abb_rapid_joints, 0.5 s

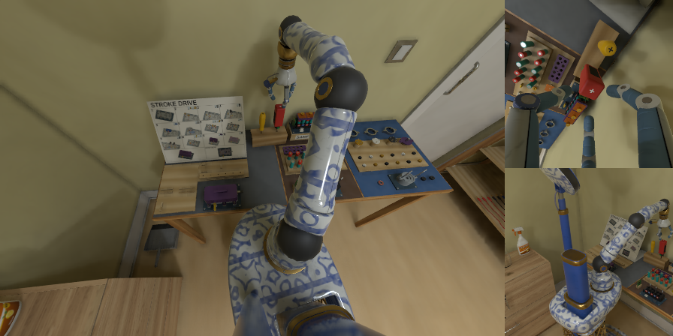R joints 35 39 38 63 -27 80 7, 607 -154 261, 6 -6 -100, 99 -13 7, 60, tips 0 -38 146, 33 19 146, -33 19 147. Torso joints 519. Base. Head -14 57. Camera 7 134 719, 52 -13 -84, -25 -97 0
MoveAbsJ [34.9,39.4,38.1,63.4,-26.8,80.4,6.6], vmax, fine, tool0;
g_MoveTo 60.0;
Set_thumb [0.0,-37.5,146.3];
Set_index [33.0,19.3,146.4];
Set_middle [-33.0,19.2,147.0];
Set_torso [518.8];
Set_base [0.0,0.0,0.0];
Set_head [-14.4,57.3];

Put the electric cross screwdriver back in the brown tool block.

MoveAbsJ [34.8,39.4,38.0,63.0,-26.8,80.9,6.5], vmax, fine, tool0;
g_MoveTo 59.9;
Set_thumb [0.0,-37.0,145.9];
Set_index [32.7,18.8,146.0];
Set_middle [-32.8,19.2,147.1];
Set_head [-14.5,57.3];
